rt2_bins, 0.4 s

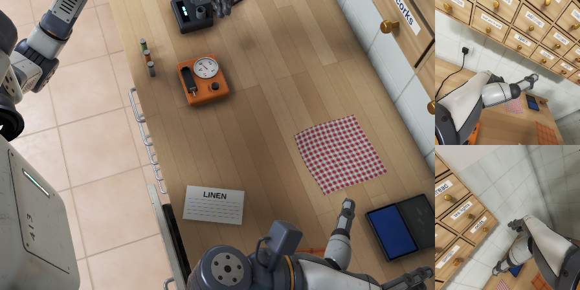R 506 -180 405, 83 41 -37, 43 -90 -4, 96, tips 15 -12 123, 21 106 124, 4 106 125, -13 107 122, -28 104 102. L 441 289 319, 32 -85 -43, -94 -35 0, 14, tips 94 -42 91, 21 -67 125, 4 -74 125, -13 -68 122, -27 -76 109. Camera 268 -234 981, 13 39 -91, 95 -32 0

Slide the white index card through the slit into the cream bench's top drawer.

0 128 128 128 128 128 128 0 128 128 128 128 128 128 128 128 128 128 128 128 128 128 128 121 88 88 165 104 115 228 130 125 124 128 128 128 128 128 128 128 128 128 129 128 128
